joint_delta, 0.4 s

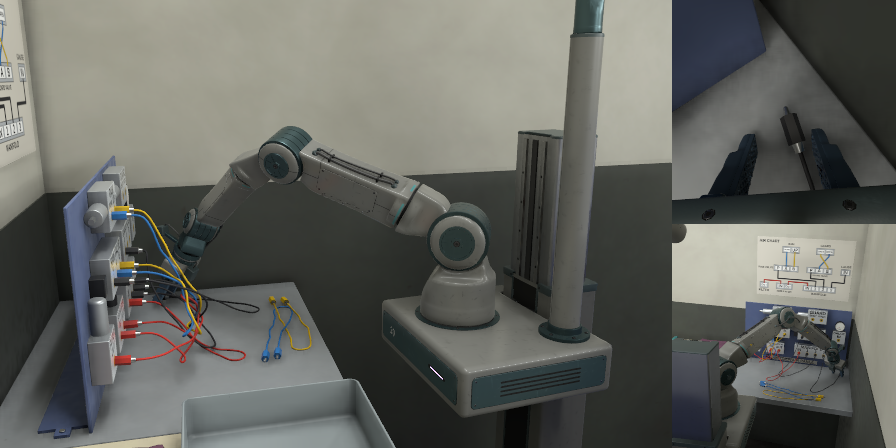R joints 34 62 -22 71 57 26 -51, 597 -529 17, 43 -30 -85, -58 -81 0, 48. Torso joints 520. Base. Camera 648 1034 555, -30 -92 -23, -95 31 -1

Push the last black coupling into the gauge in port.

R500510493480495510513490 B500500500
